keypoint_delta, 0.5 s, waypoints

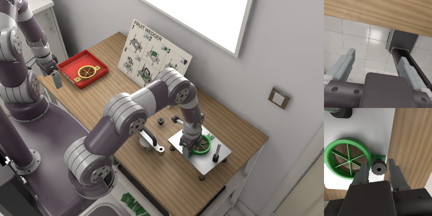R 121 1115 673, 1 100 0, -56 0 -83, 44. L -481 975 946, 0 100 1, 70 1 -71, 94. Base. Camera 2129, 0 78 63, 100 0 0

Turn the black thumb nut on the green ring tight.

R499501499435499506567499498 L500500500 B500500500
